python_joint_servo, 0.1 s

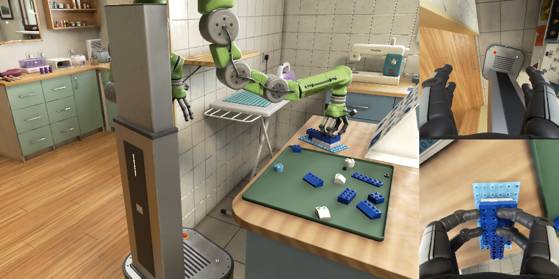R joints 26 19 36 45 136 125 -60, 546 -429 46, 0 0 -100, -98 18 0, 25, tips 18 -21 130, 18 20 130, -18 19 130, -18 -20 130. L joints 1 -56 30 140 119 149 -141, 193 200 78, 0 0 -100, 18 -98 0, 126, tips 18 74 147, 18 -74 147, -18 -74 147, -18 74 147. Torso joints 757. Base. Camera -705 -986 549, 63 68 -38, 73 -69 -1
right.servo_j([0.459, 0.331, 0.635, 0.789, 2.370, 2.188, -1.051])
right.gripper.move(0.025)
right.move_thumb(0.018, -0.021, 0.130)
right.move_index(0.018, 0.020, 0.130)
right.move_middle(-0.018, 0.019, 0.130)
right.move_ring(-0.018, -0.020, 0.130)
left.servo_j([0.013, -0.983, 0.517, 2.440, 2.077, 2.595, -2.469])
left.gripper.move(0.126)
left.move_thumb(0.018, 0.074, 0.147)
left.move_index(0.018, -0.074, 0.147)
left.move_middle(-0.018, -0.074, 0.147)
left.move_ring(-0.018, 0.074, 0.147)
torso.move(0.757)
base.move(0.000, 0.000, 0.000)

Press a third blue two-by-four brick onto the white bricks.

right.servo_j([0.460, 0.326, 0.639, 0.792, 2.368, 2.191, -1.054])
